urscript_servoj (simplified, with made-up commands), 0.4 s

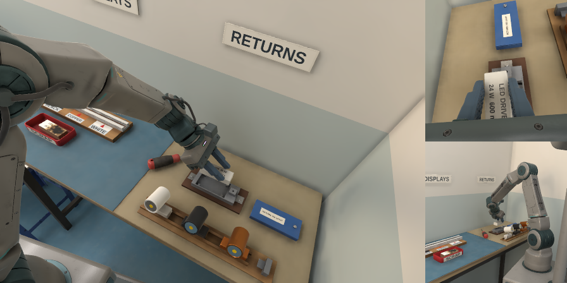R joints 31 19 10 117 -69 51 -50, 452 -320 909, -3 -72 -69, -98 15 -12, 32. Torso joints 392. Camera 65 -336 1433, 67 10 -73, 27 -96 12
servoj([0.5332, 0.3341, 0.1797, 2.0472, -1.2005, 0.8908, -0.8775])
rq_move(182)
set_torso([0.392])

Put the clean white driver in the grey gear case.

servoj([0.5210, 0.3695, 0.1590, 2.0923, -1.2472, 0.8735, -0.7773])
rq_move(255)
